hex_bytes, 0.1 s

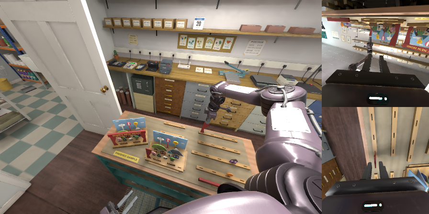R 346 608 531, 0 100 0, -30 0 -95, 20. L -123 628 98, 66 1 75, -75 0 66, 22. Base. Head -22 42. Camera 777, 0 66 75, 100 0 0

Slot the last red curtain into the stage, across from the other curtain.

8017F984F800800800D04800800800800800800CD3800800800800800
